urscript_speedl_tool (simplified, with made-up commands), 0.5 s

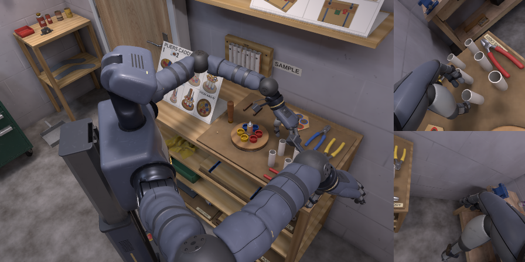R 290 697 421, 0 100 0, 96 0 27, 96, tips 15 -12 123, 21 106 124, 4 106 125, -13 107 122, -28 104 102. L 275 887 825, 0 100 0, -71 0 71, 38, tips 15 -21 125, 24 -74 126, 6 -73 125, -10 -40 66, -21 -39 59. Base. Camera 1004, -6 70 71, 100 9 0

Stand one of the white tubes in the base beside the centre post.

right: speedl(in_tool([0.000, 0.000, 0.000, 0.00, 0.00, 0.00]), a=5)
right: rq_move(0)
right: set_thumb([0.000, 0.000, 0.000])
right: set_index([0.000, 0.000, 0.000])
right: set_middle([0.000, 0.000, 0.000])
right: set_ring([0.000, 0.000, 0.000])
right: set_little([0.000, 0.000, 0.000])
left: speedl(in_tool([-0.004, 0.000, 0.045, 0.02, -0.01, -0.02]), a=5)
left: rq_move(201)
left: set_thumb([-0.001, -0.022, 0.000])
left: set_index([0.000, 0.024, 0.000])
left: set_middle([0.000, 0.021, -0.001])
left: set_ring([0.000, 0.000, 0.000])
left: set_little([0.000, 0.000, 0.000])
set_base([0.000, 0.000, 0.000])
